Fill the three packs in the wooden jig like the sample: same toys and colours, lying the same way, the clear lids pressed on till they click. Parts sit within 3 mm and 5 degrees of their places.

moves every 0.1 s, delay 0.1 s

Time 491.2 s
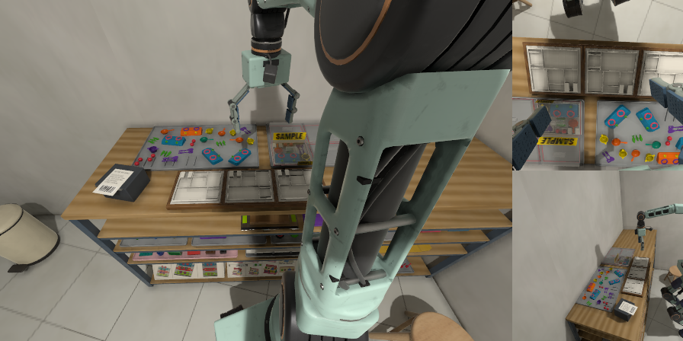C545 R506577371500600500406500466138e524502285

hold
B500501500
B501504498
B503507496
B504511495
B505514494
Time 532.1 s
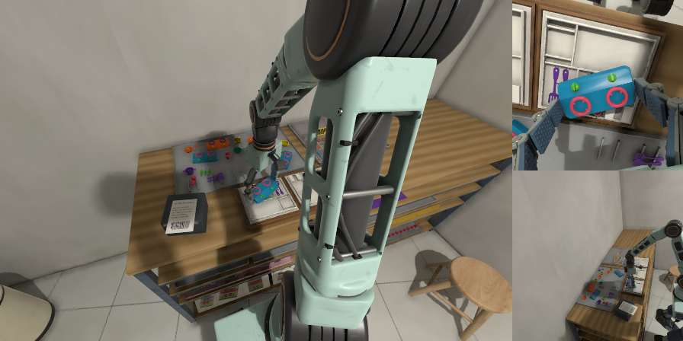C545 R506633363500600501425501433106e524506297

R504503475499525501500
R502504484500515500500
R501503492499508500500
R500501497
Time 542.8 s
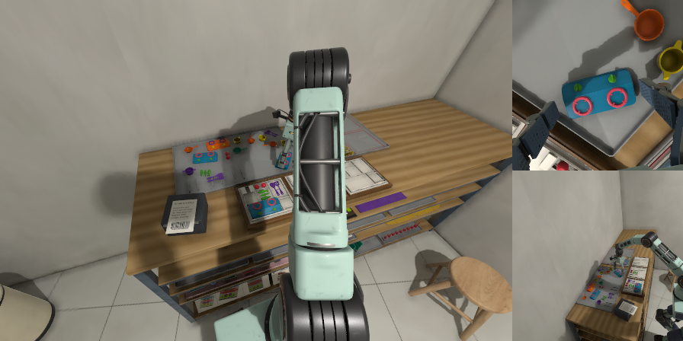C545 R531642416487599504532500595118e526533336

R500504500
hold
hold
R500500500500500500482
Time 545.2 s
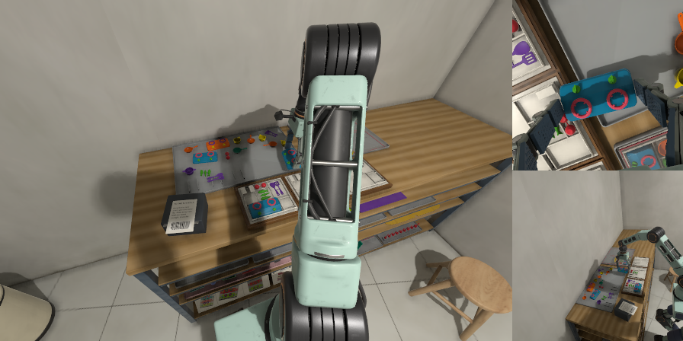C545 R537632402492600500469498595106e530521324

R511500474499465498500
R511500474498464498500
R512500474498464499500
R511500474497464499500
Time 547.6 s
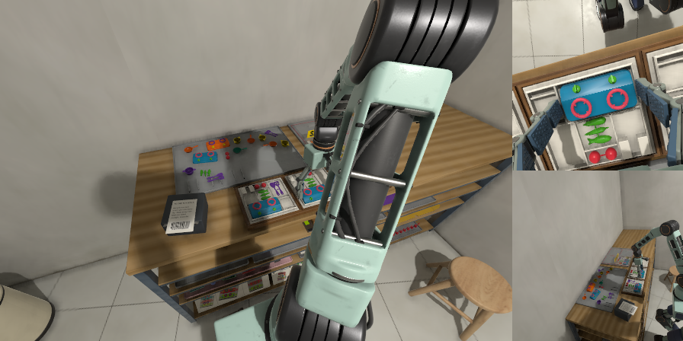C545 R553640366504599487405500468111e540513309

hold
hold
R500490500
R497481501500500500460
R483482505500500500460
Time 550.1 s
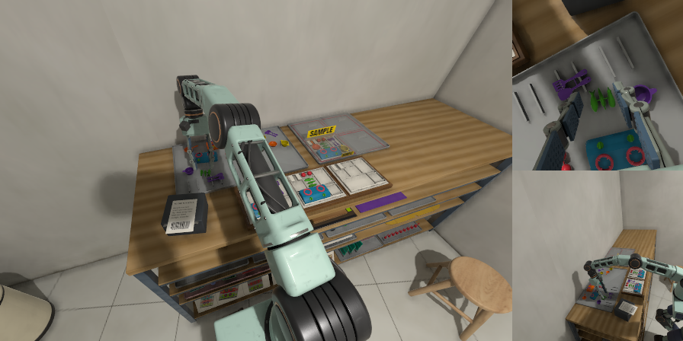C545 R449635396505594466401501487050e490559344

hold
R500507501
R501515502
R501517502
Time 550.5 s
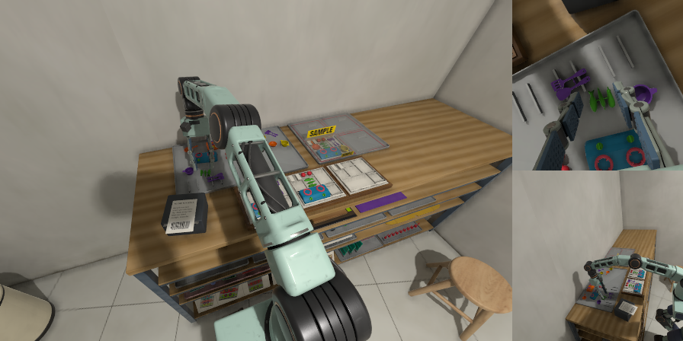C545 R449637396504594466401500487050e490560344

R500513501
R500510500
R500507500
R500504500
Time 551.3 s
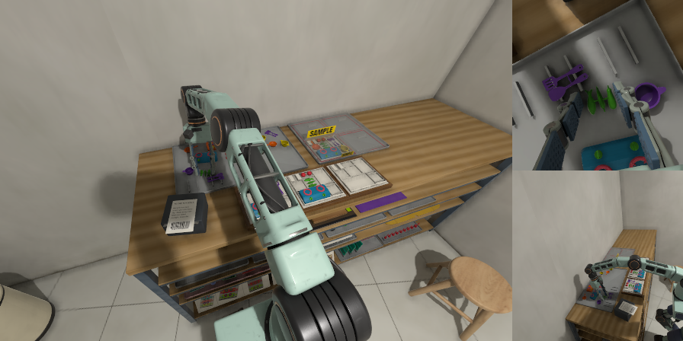C545 R449643396504594466401500487050e490563345

hold
hold
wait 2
R501490500
R503478500500499499500
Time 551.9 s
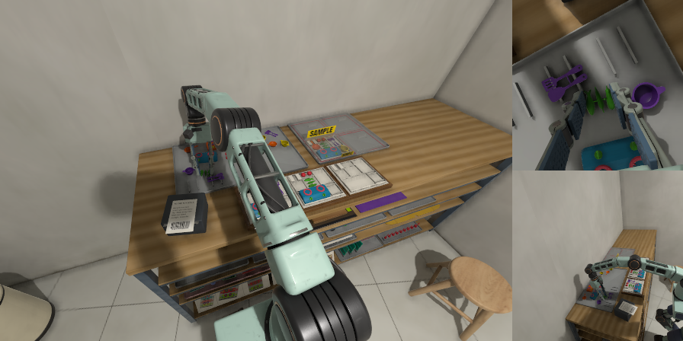C545 R449643396504594466401500488039e490562345

R514473500501495500500
R529477500502490502500
R547485500502486503500e534460492
R557494499503484502500e538462491
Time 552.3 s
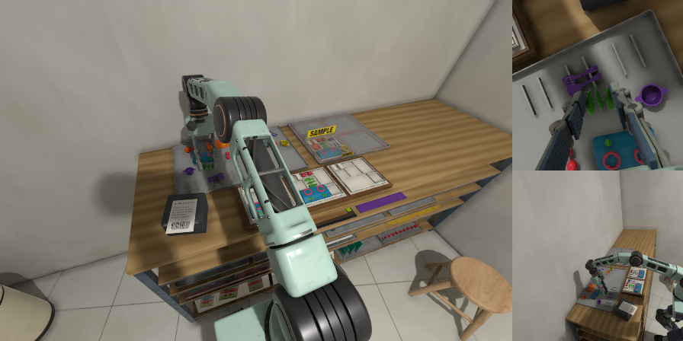C545 R458633396505595469403498478039e498549342

R562499500503481502500
R562498499503480502500
R564499500503479501500
R562499500502478501500
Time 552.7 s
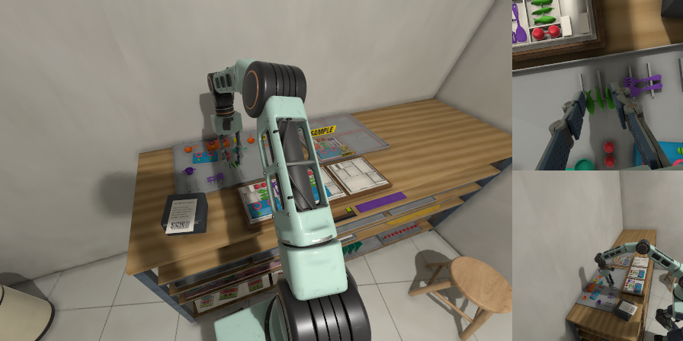C545 R486632396510597476413497450039e514534336

R560500500502477500500
R563500500502476500500
R563499499502476500500
R562500500502476499500
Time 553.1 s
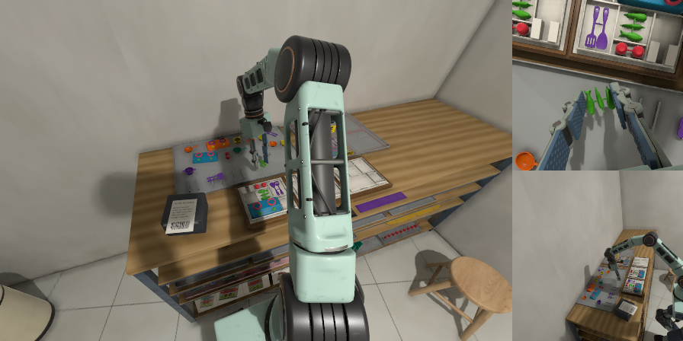C545 R510632396515597484433498426039e524528331

R561500500501476498500
R561499500501476497500
R562499499501476497500
R562499499500477497500
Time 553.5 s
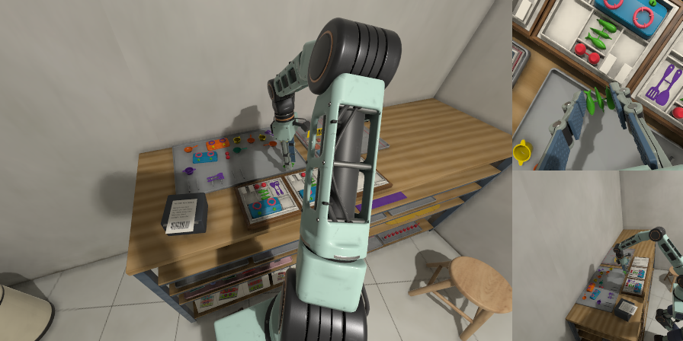C545 R537632396521597493464501407039e535523325

R561500500500478496500e525496488
R562500500500478496500
R562500499500479496500
R563500499499480495500
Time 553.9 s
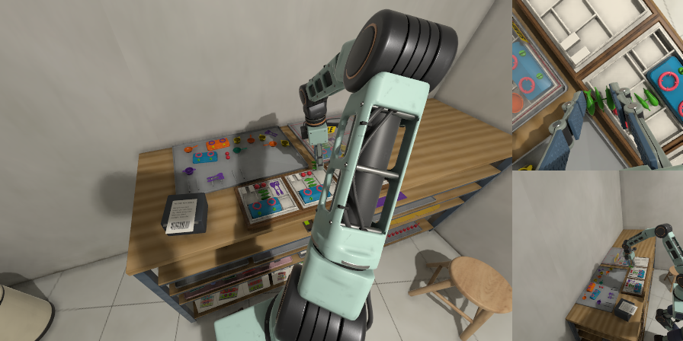C545 R568632396527596503502502400039e548521318

R560500499499482495500
R555501500499484496500
R542503500500489497500
R525505500500493498500
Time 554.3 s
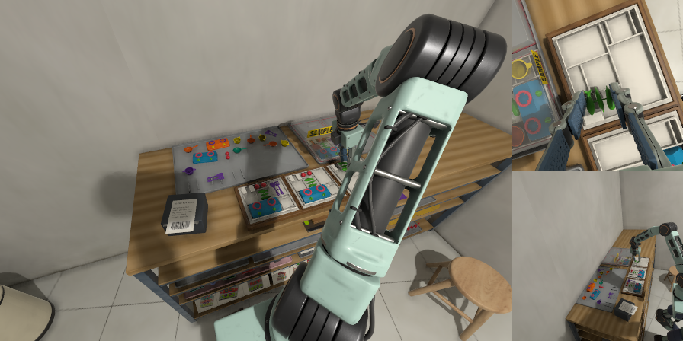C545 R591632396531595508526500404039e556522316

R511503500
R504501500
hold
hold
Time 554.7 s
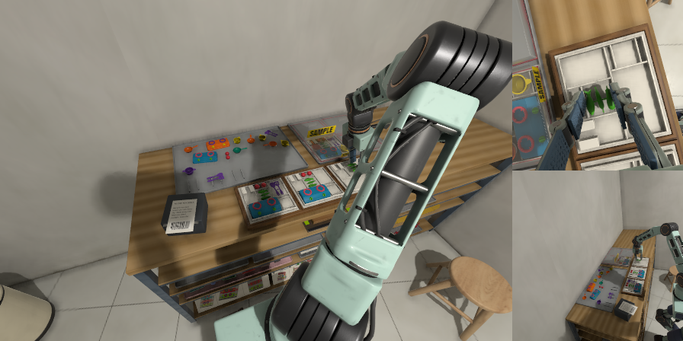C545 R598634396532594510532499405039e559523315

R500504500
R500507500
R500508500
R500506500
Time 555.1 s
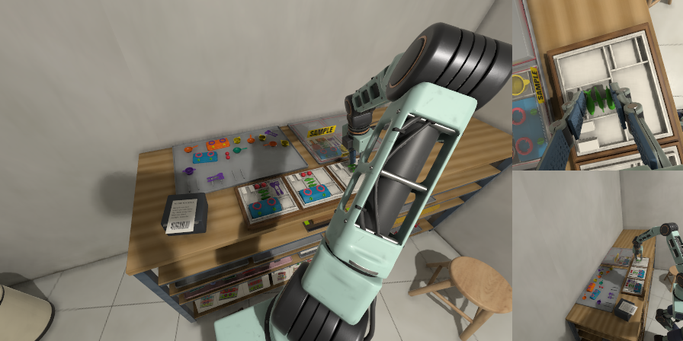C545 R598635396532594510532499405039e559524316

R500505500
R500503500500500500508
hold
hold
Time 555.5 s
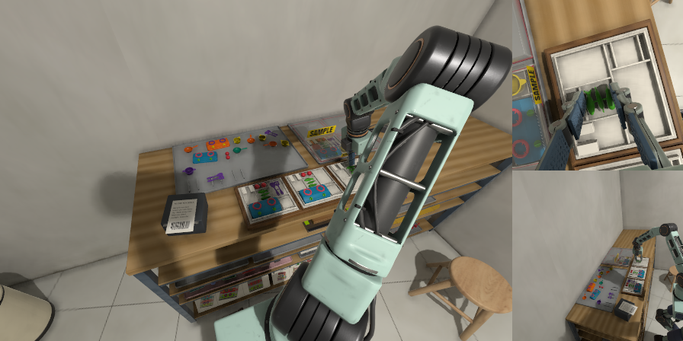C545 R598637396532594510532499405039e559524317

hold
hold
hold
R496491503500500500503
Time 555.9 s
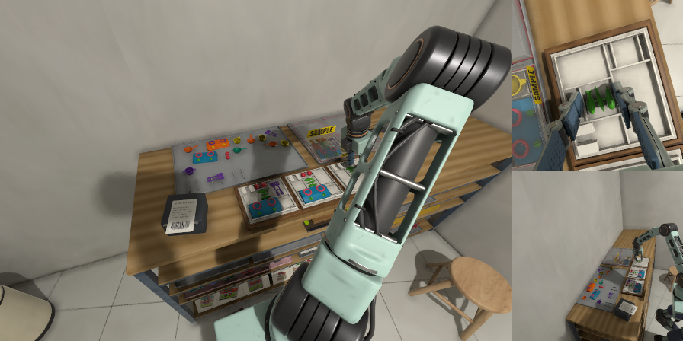C545 R598637396532594510532499405047e559524317

R489483507
R471485518500499501500
R454492529499497502500
R446498534499497501500
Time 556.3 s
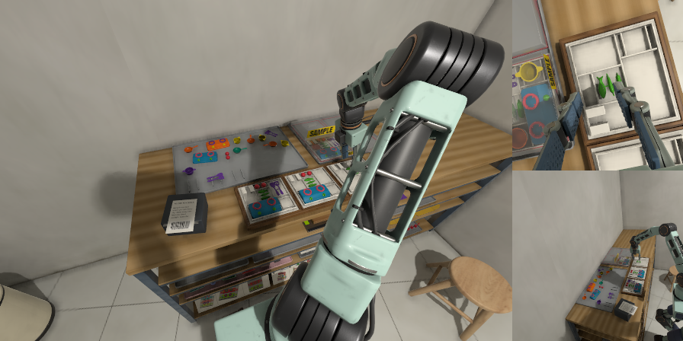C545 R586632404531595511534500406050e555524319

R445500534499497501500
R445500534499496502500
R446500533499496503500
R445500534500496503500
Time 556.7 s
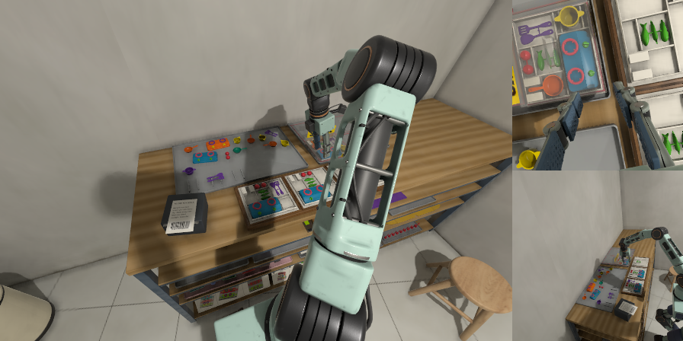C545 R562631419527596510539499408050e547531330

R445501534500496502500e482523525
R444501534500496502500
R445501534500496502500
R448501533500496502500
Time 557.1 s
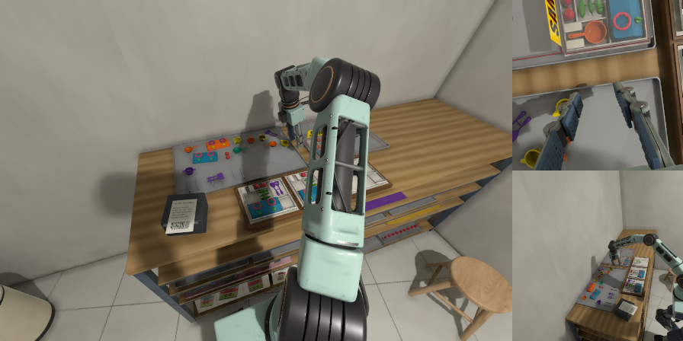C545 R540632432524596511544499410050e540539339

R451503531500497502500
R464507522
R477509514501499500500
R492506507
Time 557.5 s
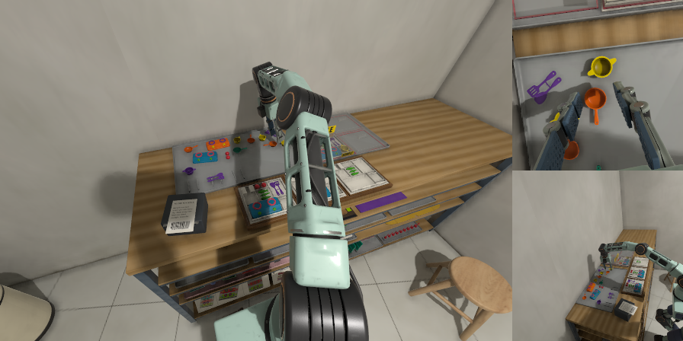C545 R522634442522597510547499412050e527555349

hold
hold
hold
R500508500
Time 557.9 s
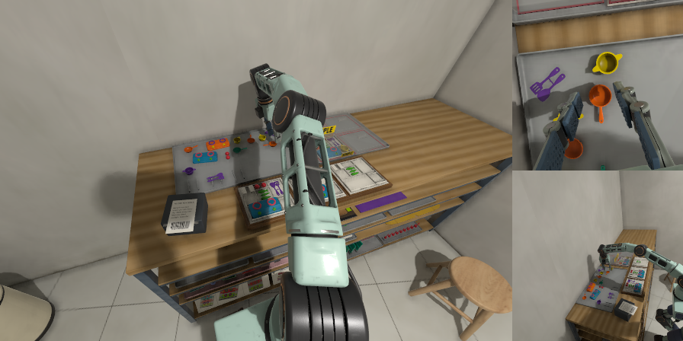C545 R520635444522597511547500412050e524558351

R501516499
R501517499
R501511500
R500507500
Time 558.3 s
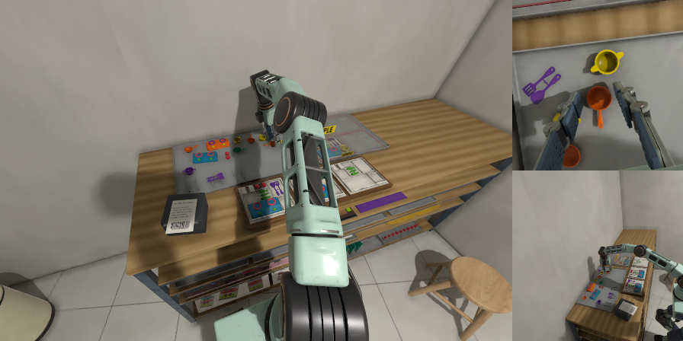C545 R521640444522597511547500412050e525559351

R500504500
R500502500
hold
hold
R500500500500500501483
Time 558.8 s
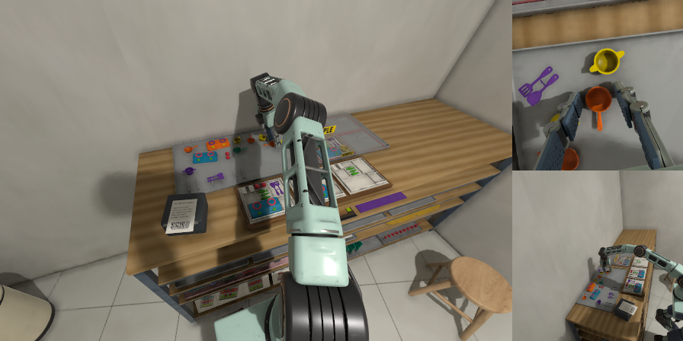C545 R521642443522597511547500412050e525559351

hold
R500500500500500500500
hold
hold
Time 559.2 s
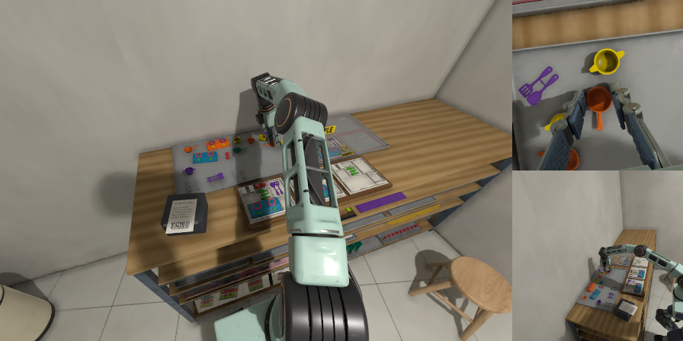C545 R521642444521597511547500412037e526559351

hold
R500500500500500500495
hold
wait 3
R500488500
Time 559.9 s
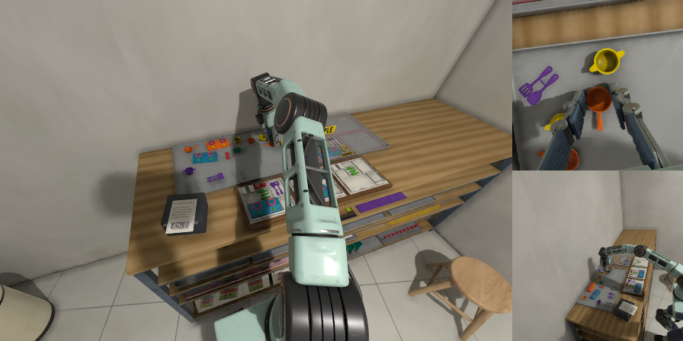C545 R521642443521597511547500412037e526559351

R499477498500501500500
R495473484500508501500
R491478468500516503500
R487486452500524504500
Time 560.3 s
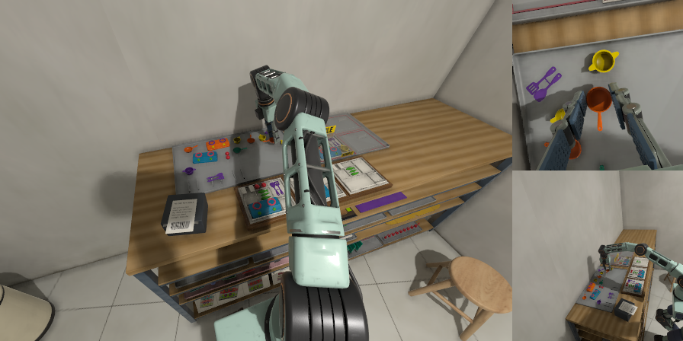C545 R520635441521597511543501410037e526553349

R483494440499530504500
R481499434498534503500
R481500435497536503500e498468474
R480500436497538502500
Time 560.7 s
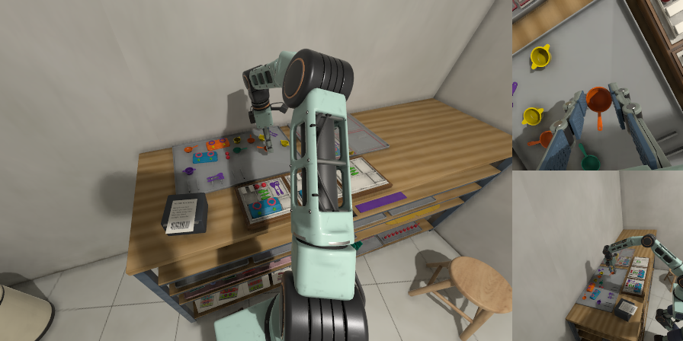C545 R513631416519598503501503400037e527533336

R480500435497538501500
R480500434497537500500
R480501435497536499500
R480501437496533498500
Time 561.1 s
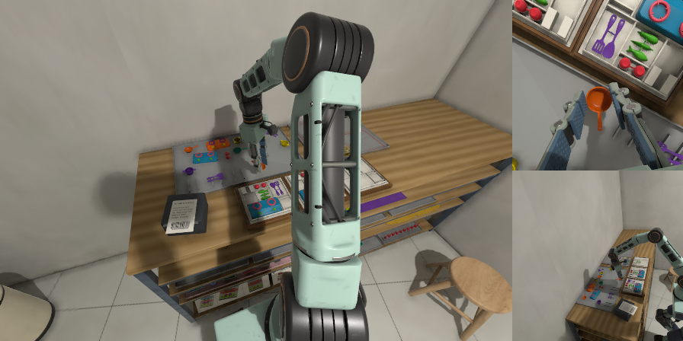C545 R505631388516598491448501415037e524520323

R482501442496529498500
R486503456497521498500
R491504471498513499500
R495503487498506500500
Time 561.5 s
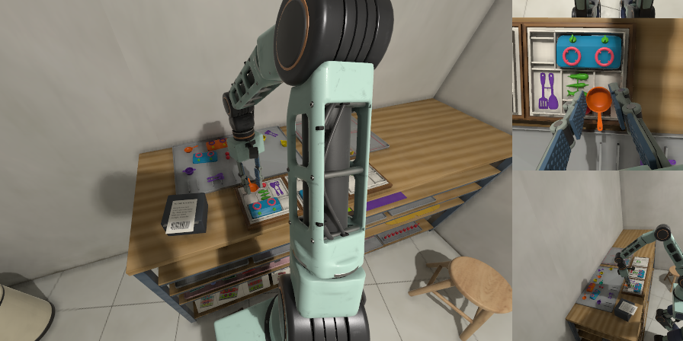C545 R497632362513597481416501446037e519512311

hold
hold
hold
R500506499500499500500
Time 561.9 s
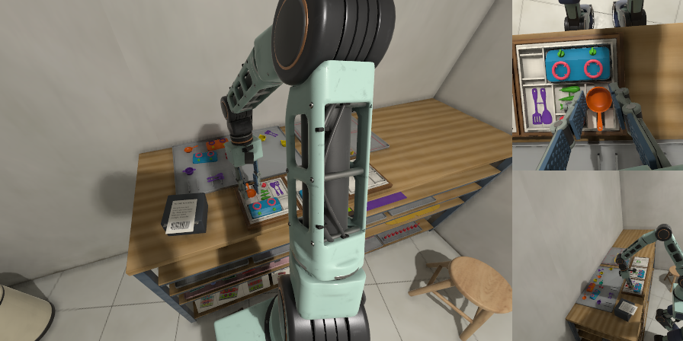C545 R496632360512597479414500449037e519512311

R500511499
R500511500
R500507500
R500505500
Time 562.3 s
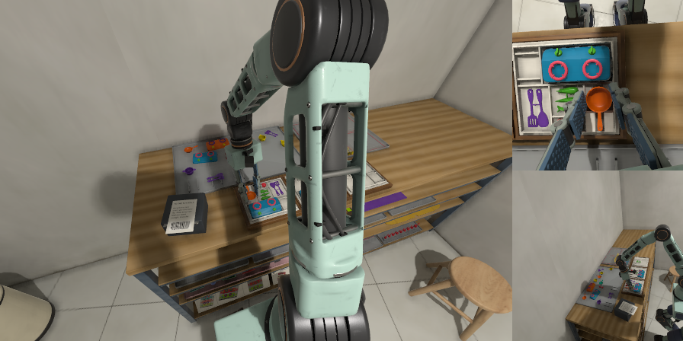C545 R496636360512597479415500448037e519513313

R500503500500500500510
R500502500500500500507
hold
hold
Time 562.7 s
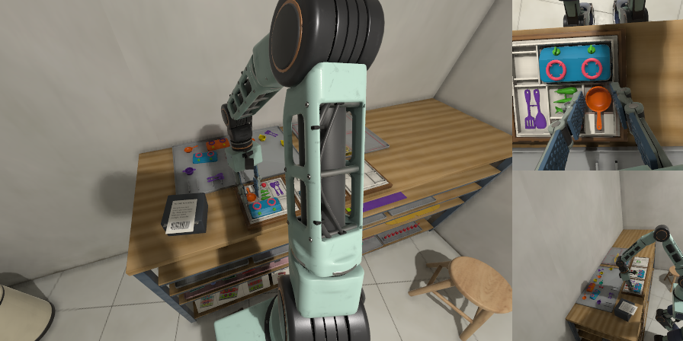C545 R496637360512597479415500448045e519514313

hold
hold
R500489500
R498480502501500500506
R486483514504503499500
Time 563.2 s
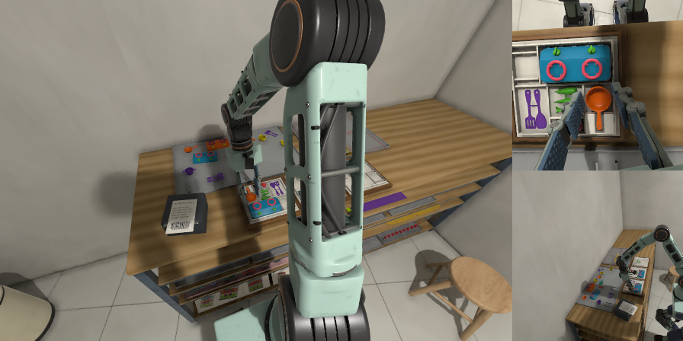C545 R496634360512597480415500448044e519513311

R472491528507506499500
R461498538511509499500
R455500544514511499500
R452500546516513499500
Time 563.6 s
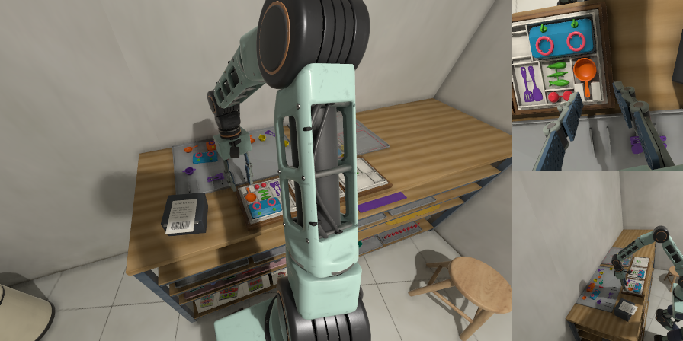C545 R485631370512599489411506456050e514515314

R451500548518514500500e474515513
R451500548519514502500
R451500548519514503500
R451499548519515504500
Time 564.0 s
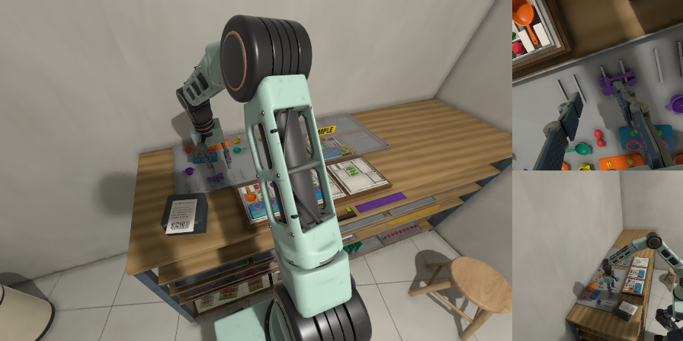C545 R461631394512598513403515481050e498524322

R452499547519514504500
R452499548519513505500
R451500547518512506500
R452501547517511506500
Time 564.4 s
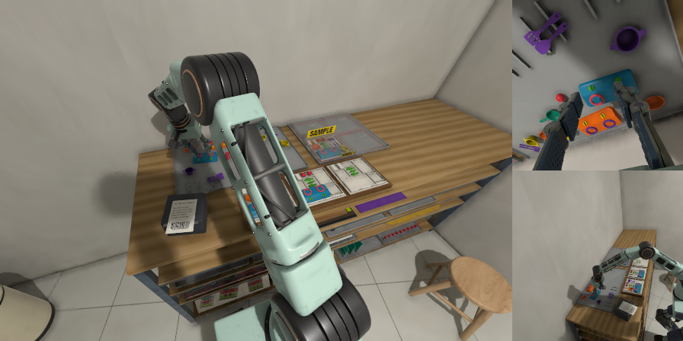C545 R443631411512594533401512503050e486533325

R457504542515509505500
R468509531511507505500
R481512519508504503500
R493508509505501502500
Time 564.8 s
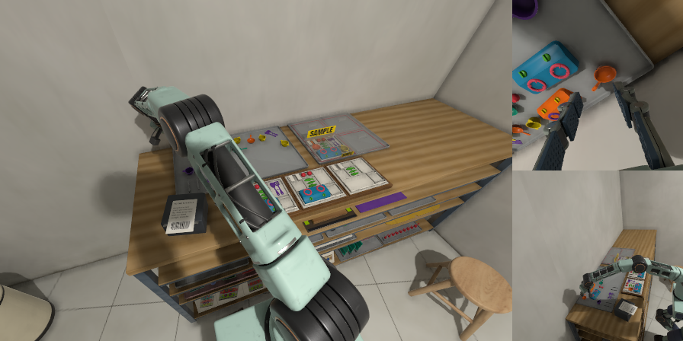C545 R425633428512587549402502519050e472552329

R498503503
hold
hold
R500510500
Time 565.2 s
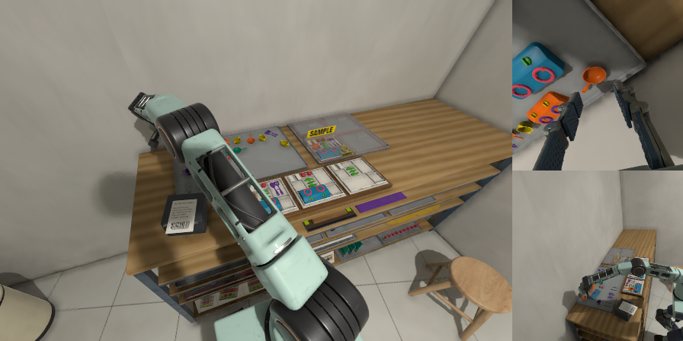C545 R423635431511585552402500520050e471554329

R499517500
R499518500
R499511500500501500500
R500508500
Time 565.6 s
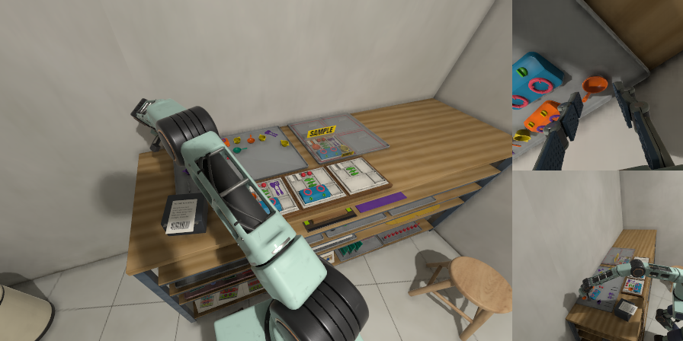C545 R423640431511585552402500520050e470556330

R500505500
R501502500
hold
hold
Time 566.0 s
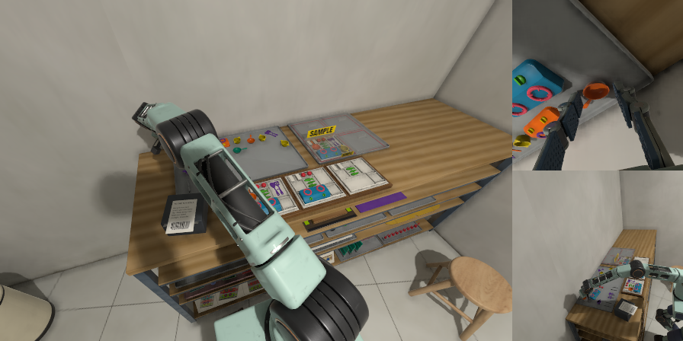C545 R423643431511585552402500521050e469558330

R500500500500500500484
hold
hold
hold
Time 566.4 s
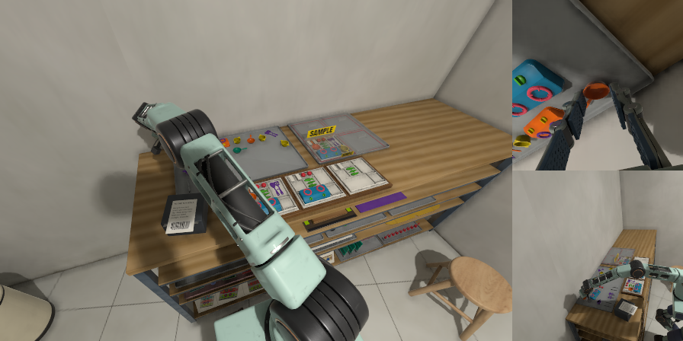C545 R423643431511585552402500521038e469558330

hold
R500500500500500500494
hold
hold
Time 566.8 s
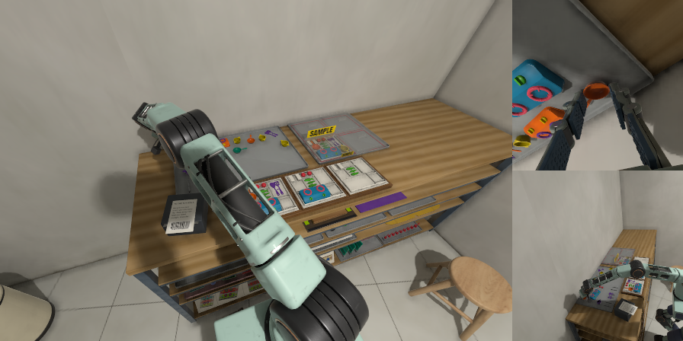C545 R423643431511585552402500521037e469558330

R500488500
R502477499500499500500
R513473494499496500500
R527478488497493499500
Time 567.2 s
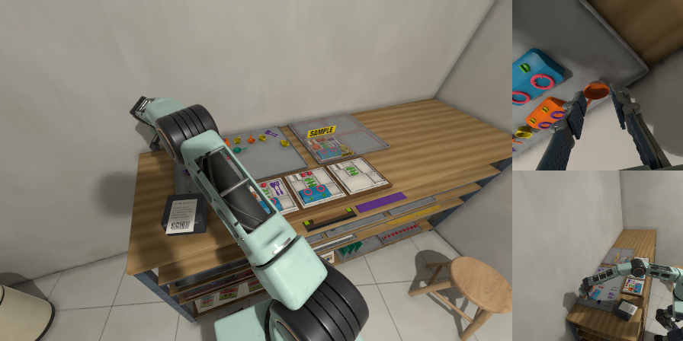C545 R423636430510585552402500520037e470555329

R541485481496490499500
R550494476495488500500
R554499474495486500500e549455488
R556501473495484499500e552462489
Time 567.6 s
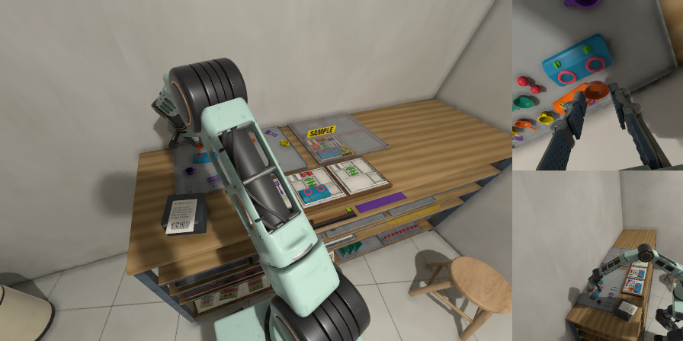C545 R445631420501587549400501500037e490529322

R555502473496483499500e552469489
R554501474496483500500e552475489
R555501474496482500500e555480489
R555501474497481500500e555483487
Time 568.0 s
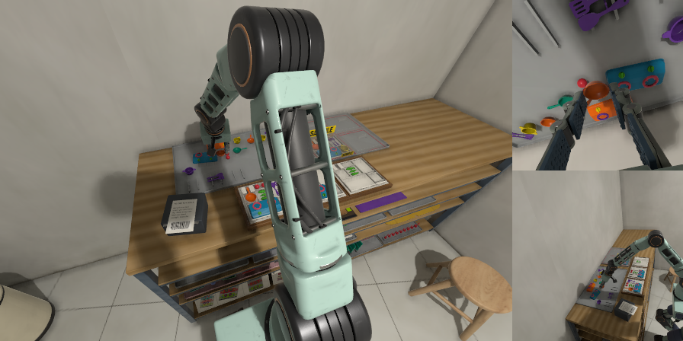C545 R470631408489589544404501473037e513516316

R555501474498481501500e552487485
R554501475498482501500e549490483
R555501475499482501500e549494482
R554501475499482501500e547497481
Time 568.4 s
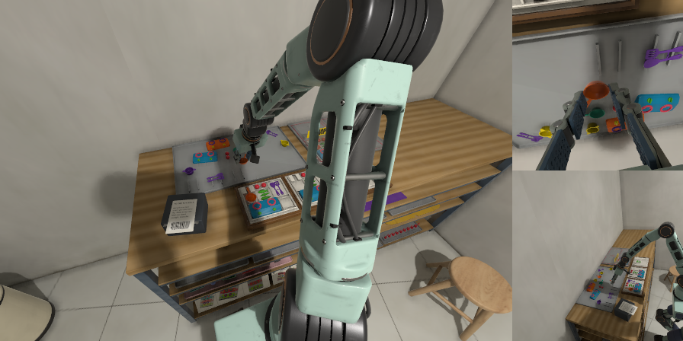C545 R494631397476589538415500447037e534511308

R553500476500482502500e543499481
R553500476501483503500e540500480
R554500475502483503500
R553501475502484503500
